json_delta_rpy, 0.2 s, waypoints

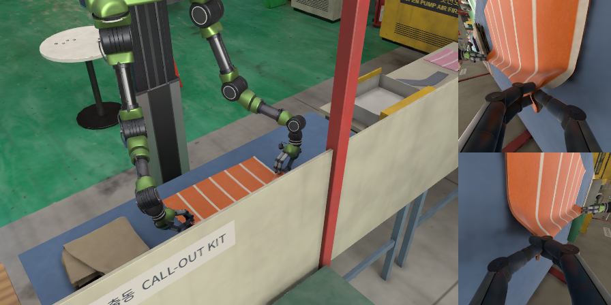R 549 -258 63, 13 79 -59, -16 61 78, 0, tips 0 3 140, 12 0 144, -12 15 145. L 550 251 63, 12 -79 -60, 16 61 -78, 0, tips 0 6 144, 12 -6 146, -12 -7 146. Base. Camera 1692 -861 1367, -65 47 -60, 61 79 -4

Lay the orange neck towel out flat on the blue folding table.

{"right": {"position": {"x": 24.7, "y": -0.5, "z": -25.2}, "rotation": {"roll": -1.1, "pitch": 3.6, "yaw": -0.3}, "thumb": {"thumb_x": 0.0, "thumb_y": 21.0, "thumb_z": -15.3}, "index": {"index_x": 0.0, "index_y": -19.0, "index_z": -11.9}, "middle": {"middle_x": 0.0, "middle_y": -20.3, "middle_z": -9.4}}, "left": {"position": {"x": 24.3, "y": 0.0, "z": -24.6}, "rotation": {"roll": 1.9, "pitch": 4.9, "yaw": 0.4}, "thumb": {"thumb_x": 0.0, "thumb_y": -30.4, "thumb_z": -21.2}, "index": {"index_x": 0.0, "index_y": 24.0, "index_z": -13.0}, "middle": {"middle_x": 0.0, "middle_y": 24.8, "middle_z": -13.6}}, "base": {"forward": 0.1, "left": -0.2, "turn_left": 0.0}}
